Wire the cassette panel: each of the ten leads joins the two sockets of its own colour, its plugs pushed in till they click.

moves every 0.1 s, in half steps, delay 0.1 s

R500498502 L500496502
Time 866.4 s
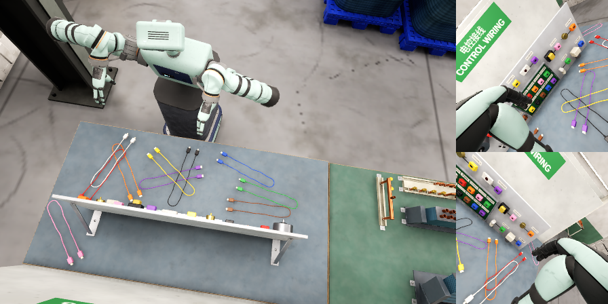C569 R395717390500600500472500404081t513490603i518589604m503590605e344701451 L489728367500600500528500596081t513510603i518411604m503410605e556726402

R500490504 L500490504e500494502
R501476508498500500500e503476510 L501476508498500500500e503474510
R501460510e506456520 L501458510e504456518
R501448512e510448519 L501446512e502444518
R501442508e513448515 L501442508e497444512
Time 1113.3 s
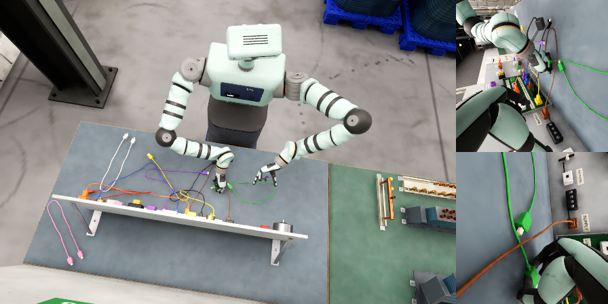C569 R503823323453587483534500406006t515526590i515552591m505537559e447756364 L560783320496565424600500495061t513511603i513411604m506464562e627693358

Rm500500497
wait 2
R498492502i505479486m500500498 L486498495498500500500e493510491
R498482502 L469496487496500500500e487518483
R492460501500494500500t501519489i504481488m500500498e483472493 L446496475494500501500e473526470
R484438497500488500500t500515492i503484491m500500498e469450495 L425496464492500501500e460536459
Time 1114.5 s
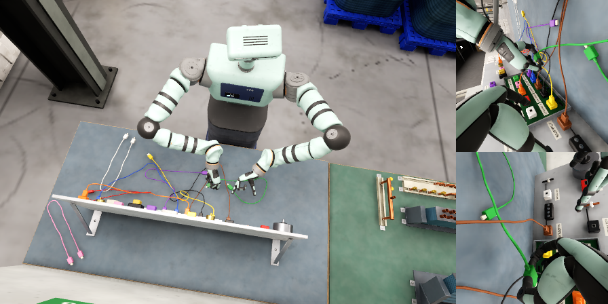C569 R494800321459587471558500418006t515526590i518552592m505538552e430736366 L532782308496557418600500495061t513511603i513411604m506464562e607702345

R408450478502448500500t503520489i504481487 L385496516488500501500
R393472473502448500500t503521488i505480486 L385496520490500501500
R391488471500452500500m500500501 L391496519490500501500e400522501
R420494479498466498500t502521487 L423496517492502501500e428518504
R457496486498480498500 L457496510e456510506
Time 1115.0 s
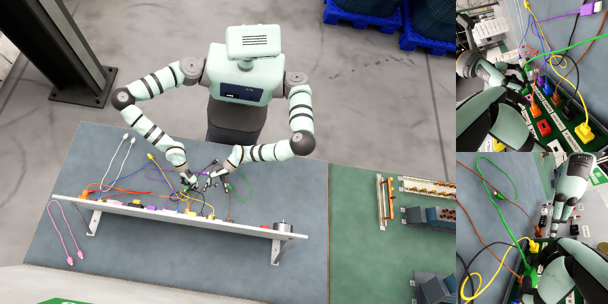C569 R469789313477587456589501455007t515525591i515551592m505538552e410716386 L500782310497549413600499496061t513511603i513411604m506464562e578707341

R479500492502484500500t501520488i504481487 L472496506496500502500
R486502495502486500500t501516492i503485491m500500499 L474496506
R469492489496490502500t500511494i502489493e572412456 L472498506
R461488489496490502500t500509495i501490494e552442471 L470496507498502500500
R465496495502488502500t501512494i502488493e523482486 L470496507496502500500
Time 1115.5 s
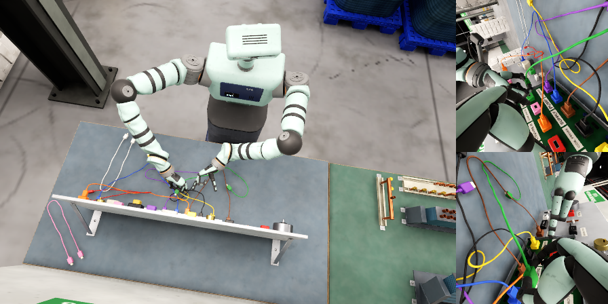C569 R459789309485586452595499469007t515526591i515552592m505538552e419698382 L490782312496547412600500495061t513511603i513411604m506464562e569709342

R463500489502484502500t501511495e515500485 L453496508494500501500
R450500474500478500500t500510496i502490495e510518479 L421496513492500501500
R453500466500480502500e512524475 L408500506490500501500
R471500464t500511495i502489494m500500501e512528473 L417506495490500501500
R489498469500498500500t501513493i503487492e508526479 L440510483490500501500
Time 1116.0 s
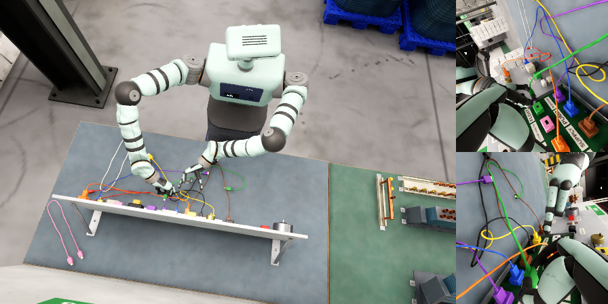C569 R447789303493587450599499485007t514525591i515551592m505538552e423698378 L472782313496541409600499495061t513511603i513411604m506464562e554714346

R500498480t502515492i503485491e503524486 L461512471490502503500
R503496490t501511495i502489494 L476512472492502503500
Rt501510496i502490495 L486508479
L495502488498500500500
R500496502
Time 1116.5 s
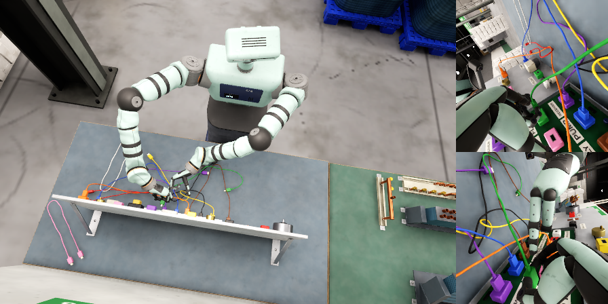C569 R445789298493587451599499486007t514525590i515551592m505538553e424702375 L461786306496535406600500495061t513511603i513411604m506464562e545724351

hold
hold
hold
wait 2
R504494504 L504496502
L506496501
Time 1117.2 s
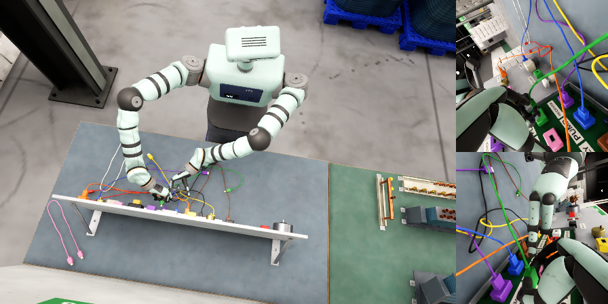C569 R445789297493587450599499486007t514525590i515551592m505538553e424702375 L461786306495535406600500495061t513511603i513411604m506464562e545724351

hold
hold
hold
R501496494500494500500
R499496488502490500500
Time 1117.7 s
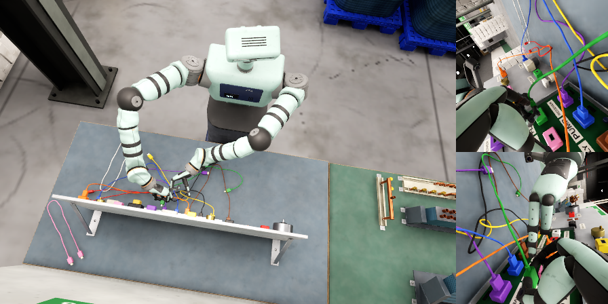C569 R445789297494587450599499486007t514525590i515551592m505538553e424702375 L461786306495535406600500495061t513511603i513411604m506464562e545724350

R499498486502492498500e505522486
R499496486500494498500e501526492
R499496488e501520494
R501496492e503516492
R501494494e501516492
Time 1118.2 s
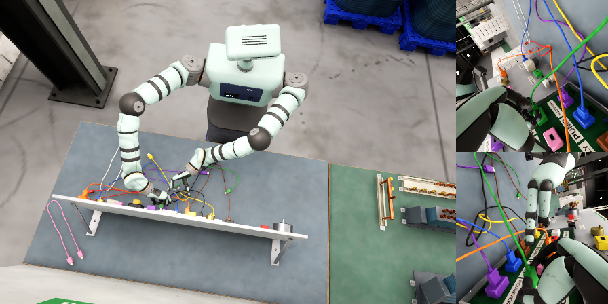C569 R444789293498587451600498492007t514525590i515551592m505538553e425706373 L461785306495534406600500495061t513511603i513411604m506464562e545723351

R502494496e500512496
Rt501511495i502489493
Rt501513494i502487492
Rt501515492i503485490
Rt501517491i502484489
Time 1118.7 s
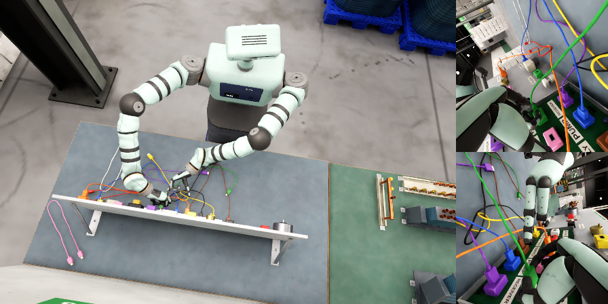C569 R444789292498587451600498492007t515525590i517551591m505538553e425707373 L461786306495535406600500495061t513511603i513411604m506464562e545723351

Rt502519489i503482487
Rt502522488i505480486
hold
hold
hold
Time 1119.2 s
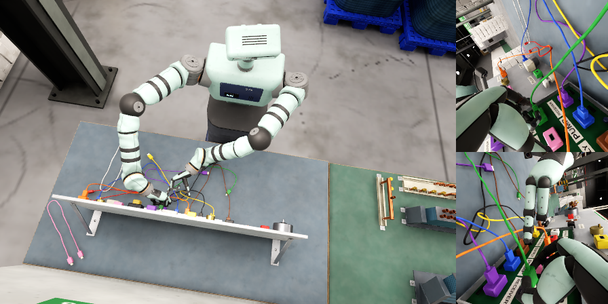C569 R445789292498587451600498492007t516525591i515551591m505538553e425707373 L461786306495535406600500495061t513511603i513411604m506464562e545723351

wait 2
L499500490
L494502478
L492502475e500530500
L492502475e504538498
R502496500500504500500 L494502478e502532502
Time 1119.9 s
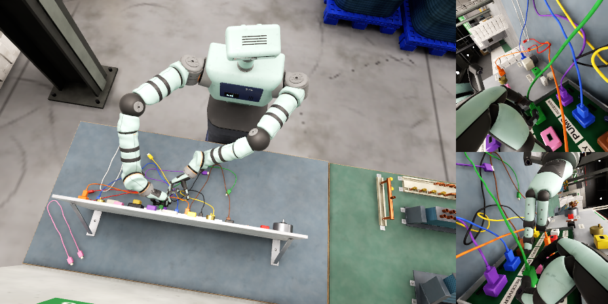C569 R445789292498587451600498492007t516525591i515551591m505538553e425707373 L460787302496535406600500495061t513511603i513411604m506464562e545727351

R502496500500508500500 L497500486e498524502
R502496498t500521487e496508500 L499498490e500518502
R502496496e496512498 L499500490e500518502
Re500510498 L501498488e500516502
R501496494 L503498486i500498499e502516500
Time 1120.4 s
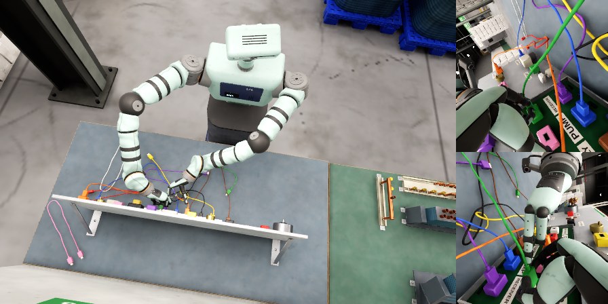C569 R445789292496587451599498489007t516525591i515551591m505538553e424708373 L458787297495535406600500495060t513511603i513412604m506464562e545733351

R501496494e500512496 L505498484e502514500
R501496494e498512498 L506496481e502514500
R501496494e500510498 L506496479e502514502
Re500510498 L506498479e500516504
R502496500 Le496510504
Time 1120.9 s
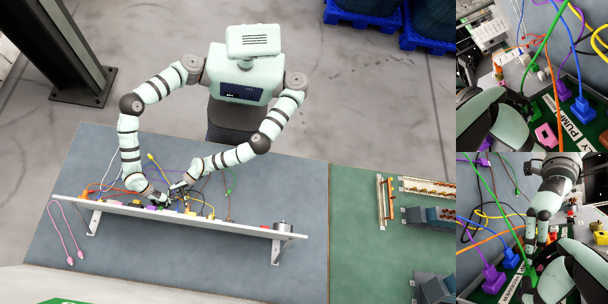C569 R444789291496587451599498489007t516525591i515551592m505538553e423710373 L458787295494535406600500493061t513511603i514411604m506464562e547735350

L507498485
Li498500500
Li498500500
Li497501500
Rt500517490i504484489 L503498490
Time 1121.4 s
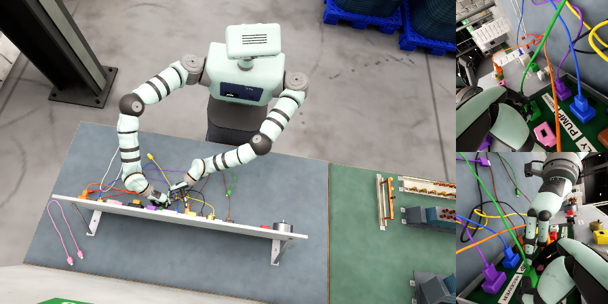C569 R444789291496587451599498489007t516525591i515551592m505538553e423710373 L459787294493535407600500492062t513511603i514409603m506464562e548736350

Rt500506497i501494497 L505492508i497503501
R502498502t500499500i500501500 L508488527i497504501
Rt500499500e498508498 L516482549
Rt500498500i500502500 L529476560500498500500t500498501i501503501
R505494512t500497500i500503500 L549476558506504499500t500493501i501507501
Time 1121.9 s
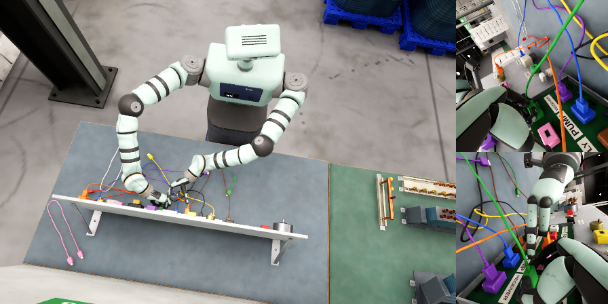C569 R444789291496587451599498489008t516524591i515552592m505538553e422710374 L460786300495535406600500494060t513510603i511412604m506464562e551734348

R506490522t499497500 L567482551514510499500t500490498i501512494e567462466
R505480532t499492500i499508500m500499503e480486524 L587496537522514498500t500488492i501514488e585458467
R502472546t498489500i498512500m500500505e471480537 L601514526528518496500t500488487i501511487e602466469
R493468563500504500500t498485503i498516503m500500505e468470553 L604530517530520493500t500490488i501509492e605476479
R481474578500508502500t498485509i498517510m500500505e459472566 L605546513532522493500t500489493i500509497e601488487
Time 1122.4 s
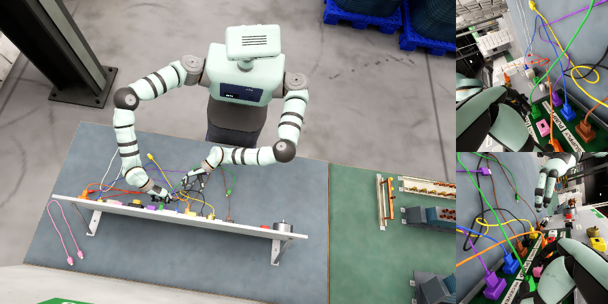C569 R445785297496587451599498489020t515516591i514561592m505537555e417706380 L479785312486548414599500484036t513495598i513430594m506464562e572725339

R468478591500510502500t499485512i500518513m500499504e451482584 L603554511533522491500t500491497i500503499
R459488604502512500500t501484509i501517508m500499504e446498601 L601560511533524489500t500496499i500504500
R455492608502512500500t501489504i501510501e451506611 L599560510533524487500i500501500
R455494610500512500500t500494500e460510618 L599560510533522485500t500497499i501506498m500500499
R459494602500512500500t499497499e470520615 L585554507529520485500t500501500i500501500m500499500
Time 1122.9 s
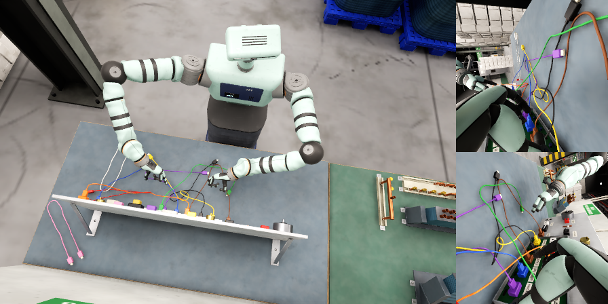C569 R435781322490587451598499479057t514492604i513588604m505536562e403702406 L506801315475573436593500463022t513485590i514437591m506464562e597723338

R463494589502512500500e479524608 L567548506525518488500t500498500i500503500
R472496567502508502500 L543536504519514490500t501490498i502509497m500500499
R481496542502506502500 L520520502511508493500t500499500i500501500m500500501
R492498521 L508508499506504496500i499496501
Lt500504501
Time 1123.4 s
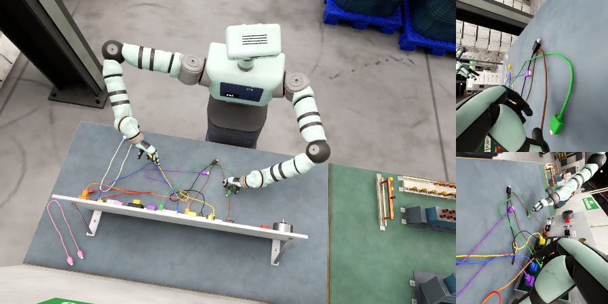C569 R426780343485586452595500470059t513489603i513586605m505536562e398706432 L521813318475586456586500450012t514479589i515445589m506463561e602724339

R502496502
hold
hold
L502498502
L502498502
hold
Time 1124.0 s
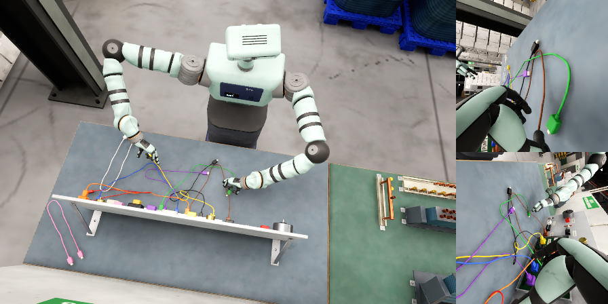C569 R425780344485587452595500469060t513489603i513587605m505536562e398706433 L521813317475587457586499449019t514483590i514439591m506463563e601723339

hold
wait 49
L504496502
L510496503500494500500
L520496504500486500500
L537494505500474502500
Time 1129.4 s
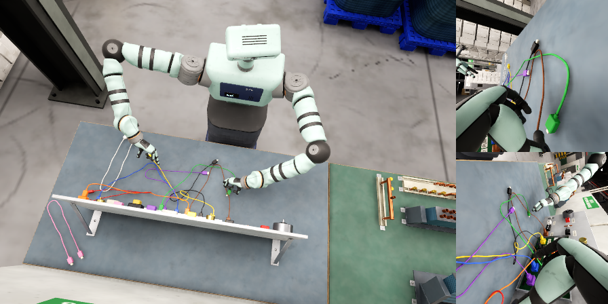C569 R425781344485587452595500469060t513489603i513588604m505536562e398706433 L523813318477587456588499452019t514483590i514439591m506463563e602723339

L551492508500462502500
L561490509500454500500
L565490509500450500500
L567490510500450500500
L567490508500450500500
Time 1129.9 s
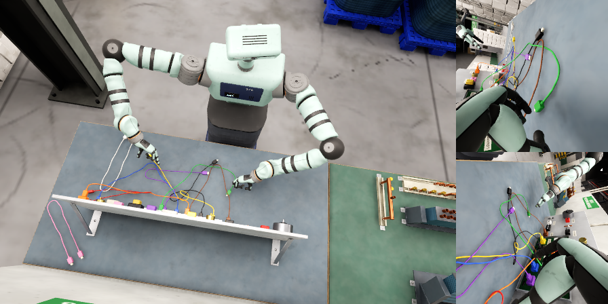C569 R425780344485587452595500469060t513489603i513588604m505536562e398706433 L538812319495587451600500490019t514483590i514439591m506463563e616724344

L567490506498448500500
L567490508498448498500
L567490508500448498500e534506519
L567490506500448500500e528504518
L567490506498450500500e528508520
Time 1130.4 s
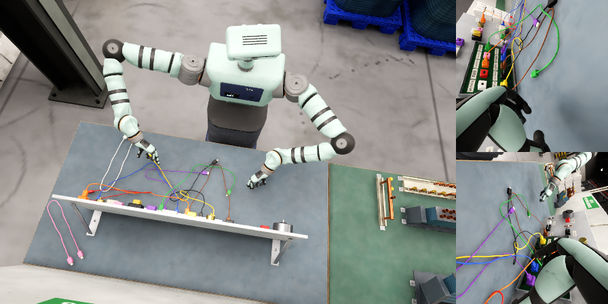C569 R425780344485587452595500469060t513489603i513588604m505536562e398706433 L557809322520587454592500539019t514483590i514439591m506463563e630727351

L567490506498450498500e524508518
L569492506500448498500e521506516
L569490504500448500500e521504516
L569490504500448500500e515500513
L567490504500448498500
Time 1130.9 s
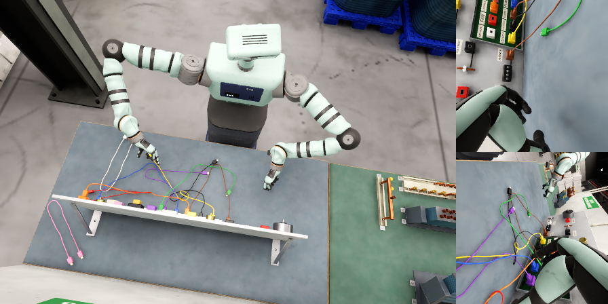C569 R425781344485587452595500469060t513489603i513588604m505536562e398706433 L577807324539587469562500578019t514483590i514439591m506463563e637728356

L567490506498448498500
L567490506498450498500
L563492505500454500500
L556492503500458500500
L542492502500470498500
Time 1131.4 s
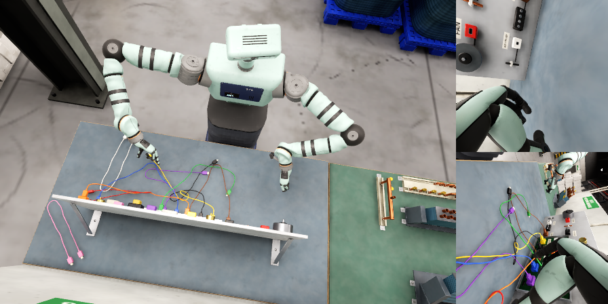C569 R425780344485587452595500469060t513489603i513588604m505536562e398706433 L596805326549587492516500599019t514483590i514439591m506463563e642727361

L526494502500482498500
L512496501500490500500
hold
L500498502
hold
hold
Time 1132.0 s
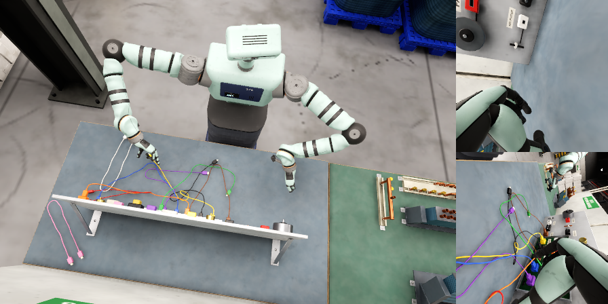C569 R425780344485587452595500469060t513489603i513588604m505536562e398706433 L600805326550587496507500600019t514483590i514439591m506463563e643727362

hold
hold
L500498502
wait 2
L500498502
hold
B500495500
B500487500
B500478500
B500470500
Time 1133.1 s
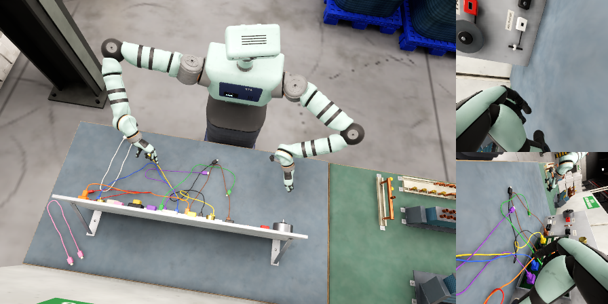C569 R423780344484587452595500469060t513489603i513588604m505536562e396706433 L597805326549587496507500600019t514483590i514439591m506463563e640727362

B500462500
B500454499
B500448499
B500443500
B500438500
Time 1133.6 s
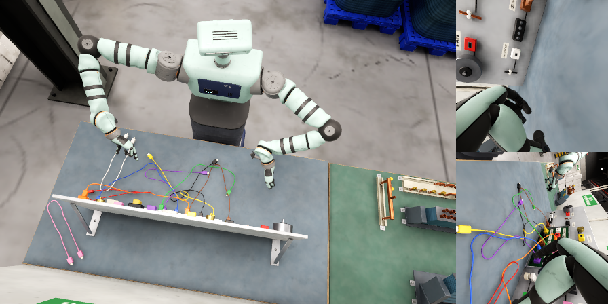C569 R397780348485587453595500469060t513489603i513588604m505536562e374706436 L572805330550587496507500600019t514483590i514439591m506463563e618727365

B500435499
B500433499
B500432500
B500432500
B500434499
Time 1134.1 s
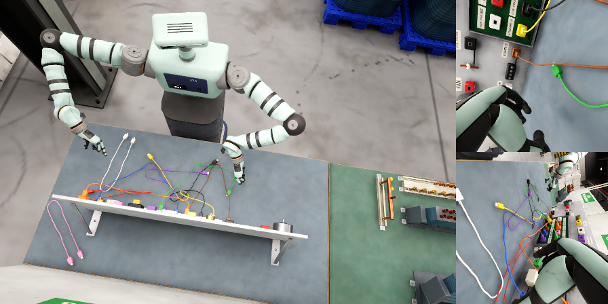C569 R360780353485587452595500469060t513489603i513588604m505536562e338706441 L535805335550587496508500600019t514483590i514439591m506463563e582727370

B500437499
B500441499
B500446500
B500453500
B500459500
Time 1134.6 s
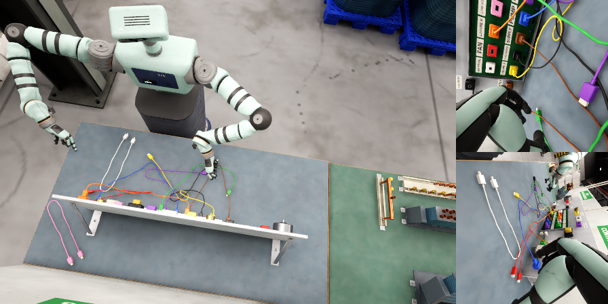C569 R327781357485587452595500469060t513489603i513588604m505536562e304706446 L501805339550586496508500600019t514483590i514439591m506463563e548727374

L506500499 B500467499
B500475500
B500484500
B500493500
hold
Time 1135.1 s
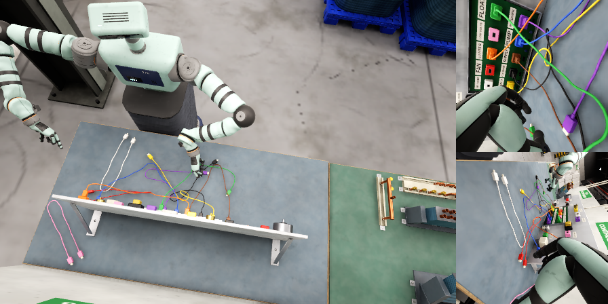C569 R312781359485587452595500469060t513489603i513588604m505536562e287706448 L487805341550586496508500600019t514483590i514439591m506463563e531727376

hold
hold
hold
hold
hold
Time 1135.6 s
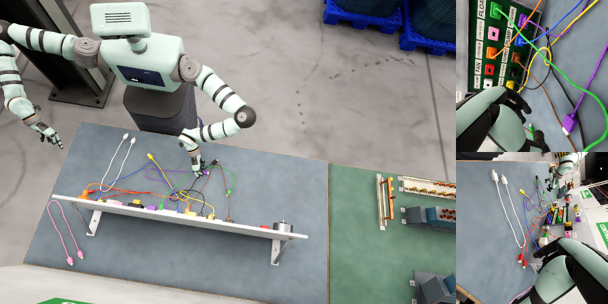C569 R313780359485587453595500469060t513489603i513588604m505536562e287706448 L488805341550587496508500600019t514483590i514439591m506463563e531727376

hold
hold
hold
hold
hold
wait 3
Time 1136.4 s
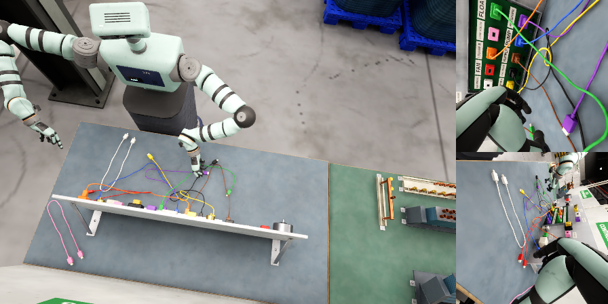C569 R313780359485587453595500469060t513489603i513588604m505536562e287706448 L488805341550587496508500600019t514483590i514439591m506463563e531727376

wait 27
L502506502
L504518504500498500500
L504528504500496500500
L504532504500494500500
L504526504
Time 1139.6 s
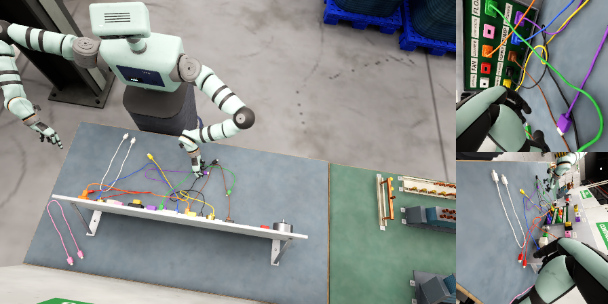C569 R313780359485587453595500469060t513489603i513588604m505536562e287706448 L488809341550587497506500600019t514483590i514439591m506463563e530730376

L502516502500496500500
L500508502
hold
hold
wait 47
L508510501t500497500i500503500
